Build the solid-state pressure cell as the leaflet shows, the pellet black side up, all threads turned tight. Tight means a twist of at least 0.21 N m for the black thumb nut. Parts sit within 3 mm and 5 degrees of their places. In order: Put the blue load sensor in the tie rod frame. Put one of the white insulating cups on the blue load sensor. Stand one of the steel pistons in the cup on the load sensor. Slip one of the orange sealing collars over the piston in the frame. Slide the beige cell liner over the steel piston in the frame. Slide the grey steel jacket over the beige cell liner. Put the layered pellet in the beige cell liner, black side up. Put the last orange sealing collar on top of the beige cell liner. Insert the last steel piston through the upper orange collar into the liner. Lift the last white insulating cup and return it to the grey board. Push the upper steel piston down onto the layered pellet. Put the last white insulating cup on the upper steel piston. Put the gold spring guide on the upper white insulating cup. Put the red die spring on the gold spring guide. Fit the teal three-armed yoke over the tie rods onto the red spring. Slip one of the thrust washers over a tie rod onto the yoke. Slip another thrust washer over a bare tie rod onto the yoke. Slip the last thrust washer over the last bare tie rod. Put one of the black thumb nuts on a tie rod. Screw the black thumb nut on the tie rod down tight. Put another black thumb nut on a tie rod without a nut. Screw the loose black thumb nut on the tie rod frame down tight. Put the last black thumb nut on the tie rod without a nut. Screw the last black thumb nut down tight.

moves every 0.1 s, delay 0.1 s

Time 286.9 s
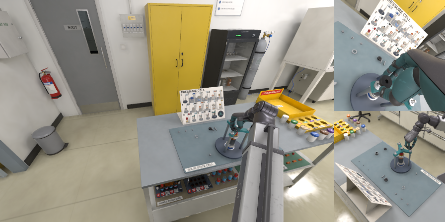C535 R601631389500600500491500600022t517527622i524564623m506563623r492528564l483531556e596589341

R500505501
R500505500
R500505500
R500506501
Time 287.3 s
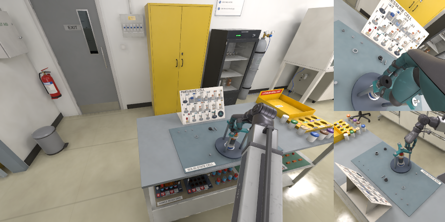C535 R601633389500600500491500600022t517527622i524564623m506563623r492528564l483531556e596591341

R500506501
hold
hold
R500502501500508500500
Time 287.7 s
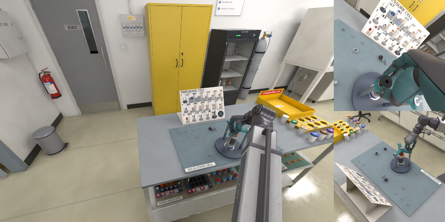C535 R601635390500600500491500600022t516527622i524564623m506563623r492528564l483531556e596592341

R501502500500515500500
R501501500500517500500
R500501501499517500500
R500502500499517500500
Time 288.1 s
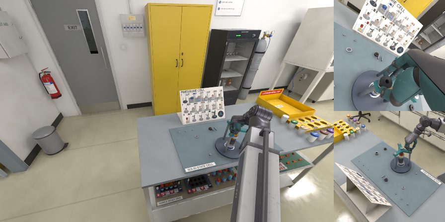C535 R601635389500600501511500599022t516527622i524564623m506563623r492528564l483531556e591592340

R500501500500518500500
R500501500500518500500
R501501500500516500500
R500501500500510500500
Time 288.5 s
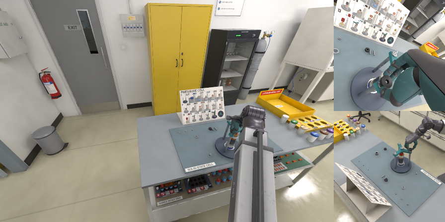C535 R601635389500600500537500593022t516527622i524564623m506563623r492528564l483531556e585593340

hold
hold
Rt501514496i498492498m500492497l500500501
R500501501499500500500t500505499i499497499m500497499l500500501
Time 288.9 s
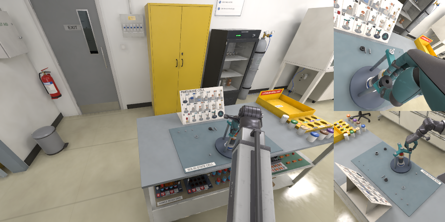C535 R601635389500600501542499591022t516527622i524564623m506563623r492528564l483531556e584593340

R500500500t500499500i500501500m500501500r501500500l501500500
R499501499r501500500l501500500
Rt500499500m500501500r499500500
Rt500499500i500500499r499500500
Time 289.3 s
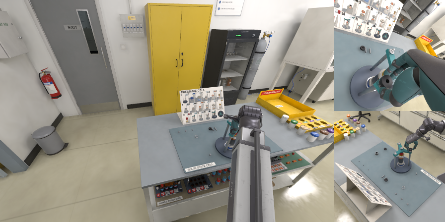C535 R601635389500600500542500591026t516526622i524567623m506566623r493528564l483531556e584593340

Rt500497500i500502500m500502500
Rt500494500i500507500m500508499r500500503l500499503
R500501501t500494500i499509500m500511499r499501506l499500508
R500501501t500497500i499507500l499500507
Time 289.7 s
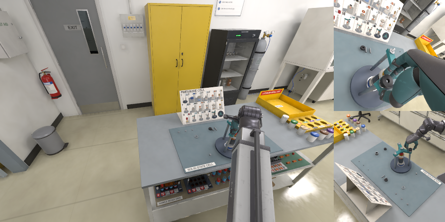C535 R600635389500600500542500591037t515521622i524573623m506573623r492528567l483530559e584593340

Ri500503500m500503500r499502509l499502510
R497500502l500502507
R486501506i500499500r500502506
R477502508m500499500l501501503
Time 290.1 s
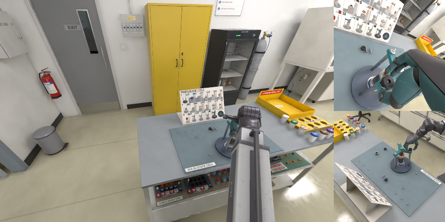C535 R598635390500600500542500591041t515520622i524576623m506576623r491530576l482532568e582593341

R481501501l500501502
R494500492
R513500488l500500502
R526500487
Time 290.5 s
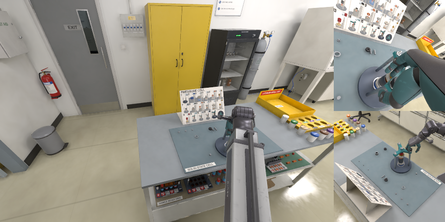C535 R595635388500600500542500591042t515520622i524575623m507578623r492531578l482532570e579593339

R530501487
R527501491m499493499
R519500509
R508500527i499495500m500499500
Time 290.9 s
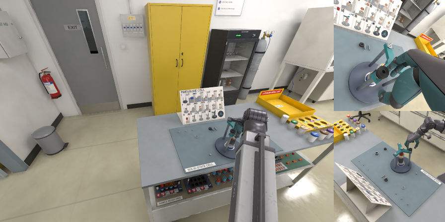C535 R605635386499600500542500591040t515520622i524576623m506575623r492531578l482532571e588593338

R488500529i500499500
R472500518
R466500498
R474501483t508509499
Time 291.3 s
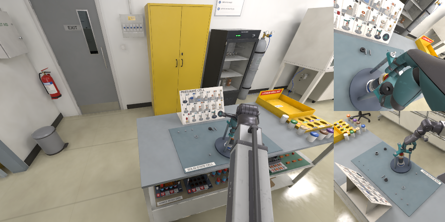C535 R595635392500600500542500591041t515519622i524575623m506575623r492531578l482532571e580593344

R499501479t502503500
R522500484t500501500
R530500487
R527501491m499493499
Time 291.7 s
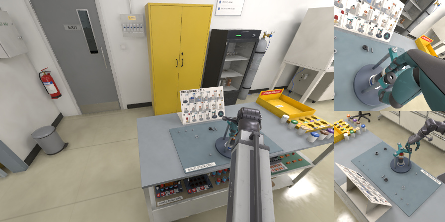C535 R603635384500600500542500591043t515521622i525580623m506576623r492531578l482532571e585593336

R519500509i498494500
R507500527i499495500
R488500529i500499500
R473501518m500501500
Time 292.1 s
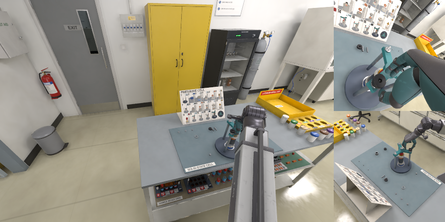C535 R604635392500600500542501591044t510516622i524574623m506575623r492531578l482532571e587593344

R467501498
R474501483t508509500
R499500480t502503500
R522500485
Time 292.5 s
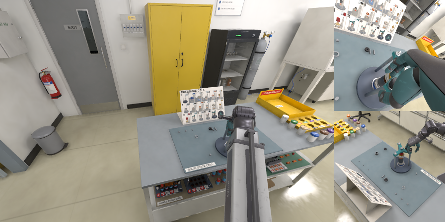C535 R595635388500600500542500591041t516521622i524575623m507578623r492531578l482532571e579593339

R531500486t499499500m499497500
R527500491m499493499
R519500509i498494500
R507500528i498494500m500499500
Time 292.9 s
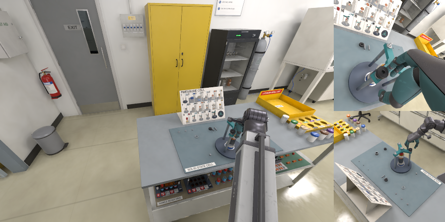C535 R606635387499600500542500591040t515520622i524575623m506575623r492531578l482532571e588593338

R488500529i500499500
R473501517
R467501498t506505500
R474501483t508509499
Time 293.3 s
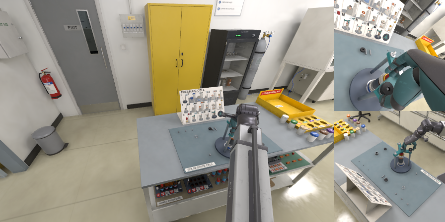C535 R596635393500600500542500591042t513518622i524575623m506575623r492531578l482532571e581593344

R499500480t502503500
R522500484
R531500486m499497499
R527500491m498493499
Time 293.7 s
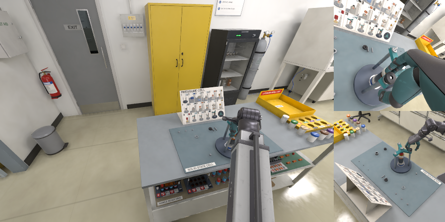C535 R601635385500600500542500591043t516520622i526581623m507577624r492531578l482532571e584593336

R519500509i498494500
R508500527i498494500m500499500
R489500530i499499500
R473501518
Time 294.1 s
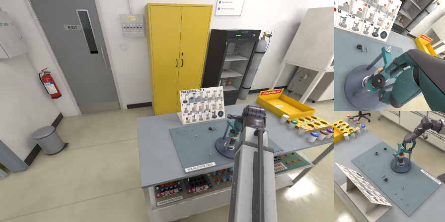C535 R604635392500600500542501591043t510516622i523574623m506574623r492531578l482532571e587593344

R466501498m500501500
R473501483t508510499
R499500480t502503499
R522500484
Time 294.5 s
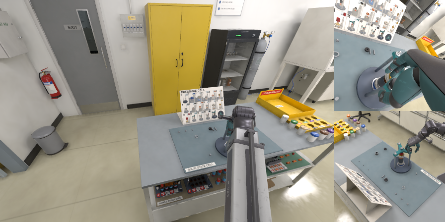C535 R595635388500600500542500591040t516521622i523575623m507578624r492531578l482532571e579593339

R531500486t499499500
R528500490m499493499
R519500510
R507500528i500495500m500499500
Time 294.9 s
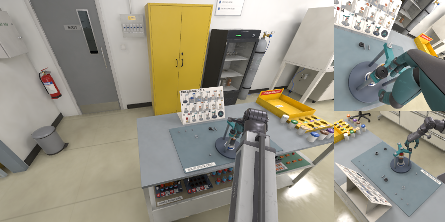C535 R605635386499600500542500591040t515520622i523576623m506575623r492531578l482532571e588593338

R488500530i500499500
R473500517
R467500497t506505500
R473501483t509509500
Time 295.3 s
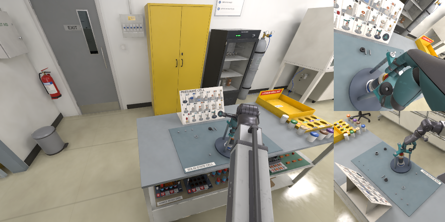C535 R596635393500600500542500591042t513517622i523575623m506575623r492531578l482532571e581593344

R498501480t503503500
R522500485t500501500
R531500486
R528501490t499499500m499493499
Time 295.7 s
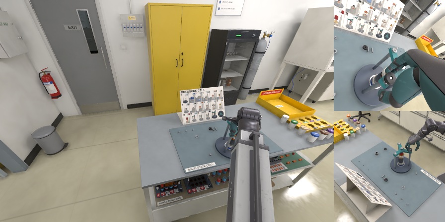C535 R598632387500600500541500591043t515521622i525581623m507577624r492531578l482532571e581590338

R519500509
R507500528i499494500m500499500
R488500529i500499500
R473500517m500501500
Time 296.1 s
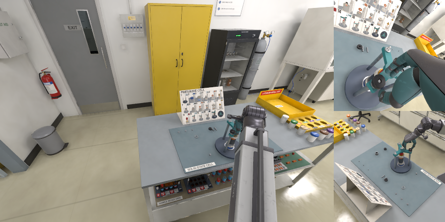C535 R602635393500600500542501591046t508513622i523574623m506575623r492531578l482532571e587593344

R467500498t506505500
R474501483t507509500
R499501480t502503500
R522500484
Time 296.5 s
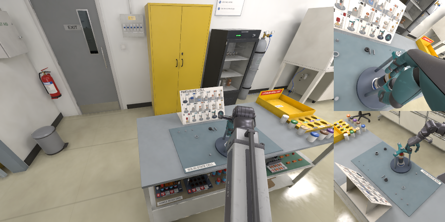C535 R595635388500600500542500591041t516521622i523575623m507578624r492531578l482532571e579593339

R531500486t499499500
R527500491m498492499
R519500510m499496499
R507500528i499495500m500499500
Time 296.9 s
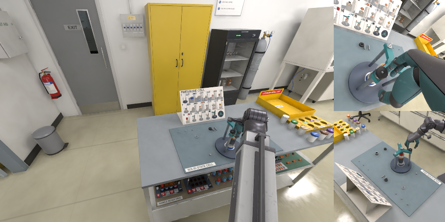C535 R605635386499600500542500591040t515520622i524576623m506574623r492531578l482532571e588593338

R488501529i500499500
R476501520
R481500511t506505500
R492501506t509511499
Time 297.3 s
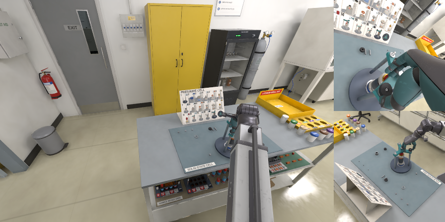C535 R599635395500600500542500591047t512513623i524575623m506575623r492531578l482532571e583593346

Rt505511499
Rt503508499
Rt501506499
hold
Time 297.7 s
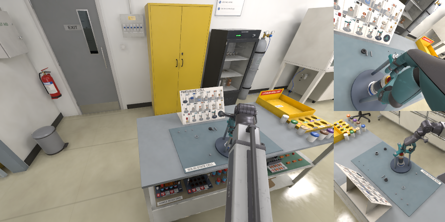C535 R599635395500600500542500591037t518523622i524575623m506575623r492531578l482532571e583593346

R502500501t498502499
hold
Rt497501499
hold
Rt496500500
R501500500t495500500
R493500493
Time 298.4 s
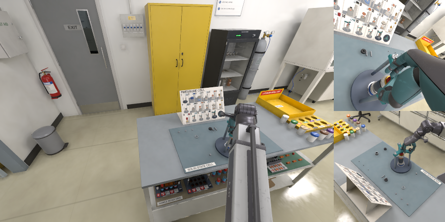C535 R599635395500600500542500591038t518522621i524575623m506575623r492531578l482532571e583593346

R482500481t494500500
R489500477t497498500
R512500482t501498501
R527500486
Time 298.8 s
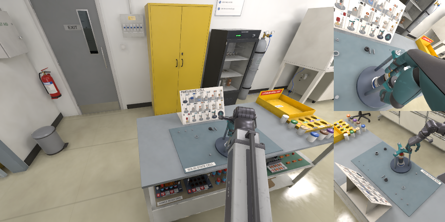C535 R598635386500600500542500591043t514521622i524576623m507581624r492531578l482532571e581593338

R530500486
R524500499m499494499
R514500522i498493500m500498500
R497500531m500500499
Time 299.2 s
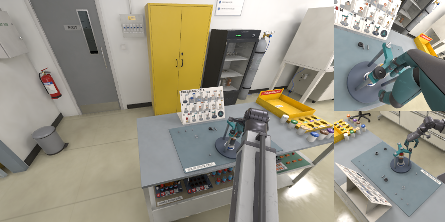C535 R606635390499600500542500591039t515520622i523575623m506574623r492531578l482532571e588593340

R479501525i500499500m500501500
R469501507i500501500
R467500489t509507499
R485500480t506506499
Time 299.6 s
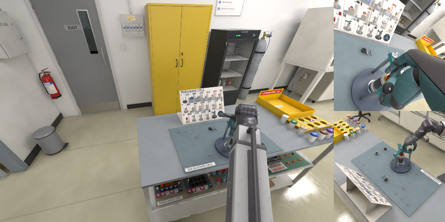C535 R595635391500600500542500591041t514519622i523575623m506575623r492531578l482532571e579593342

R512500482t502502500
R528501486t500500501
R531501486t499499500m499494499
R524500499i499496500m499494499
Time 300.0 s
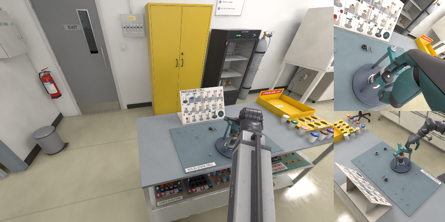C535 R603635384500600500542500591043t516520622i524581623m506576623r492531578l482532571e586593335

R514500521i499493500m500498500
R498500531i500498500
R479500525m500501500
R479500508
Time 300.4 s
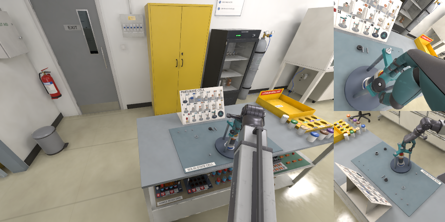C535 R603635393500600499542501591045t505514622i524575623m506574623r492531578l482532571e586593345

R491500491t511507501
R500501487t513509500
Rt505505500
Rt500501500
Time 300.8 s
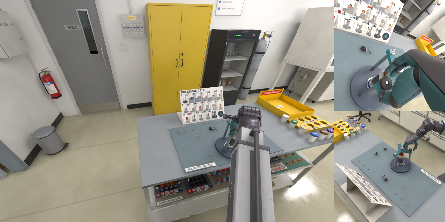C535 R601635389500600500542500591038t517522622i524575623m506575623r492531578l482532571e584593341

R501500500t498499500
hold
hold
Rt499502500i500494500m500498500
R501499500t499505500i500491500m500495500
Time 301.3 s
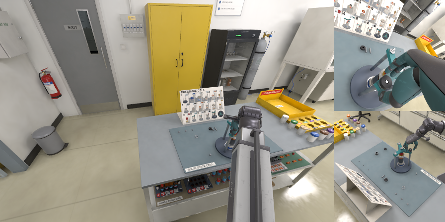C535 R601635389500600500542500591039t516521622i524575623m506575623r492531578l482532571e584593341

R501500500i500491500
Rt500505500i500491499m500495500
R500501501t500504500i500496500m500495500
Rt500505500m500495500
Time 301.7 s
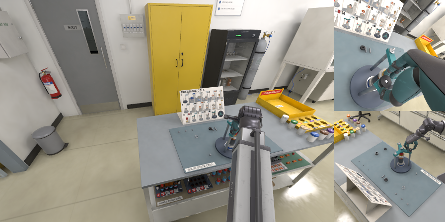C535 R601635389500600500542500591027t515526622i524566623m506569623r492531578l482532571e584593341

Rt500499500m500495500
Rm500495500
Rm500497500
Rt501514497i499491499m500495498r500500498l501500499
Rt503525492i498486497m500490495r500499496l501499497
Rt504532487i497482495m499486493l502499496
